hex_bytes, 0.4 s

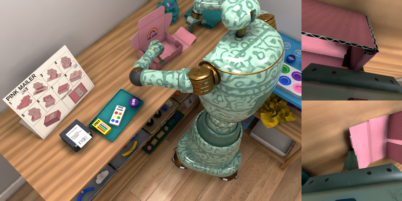R 263 1319 1401, -24 95 -22, -69 -32 -65, 0. L -30 1321 1147, -30 90 31, -73 0 -69, 9. Base. Camera 1341, 0 84 54, 100 0 0

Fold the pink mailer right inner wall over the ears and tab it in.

803A3A611800800800FFF800800800800800800F05800800800
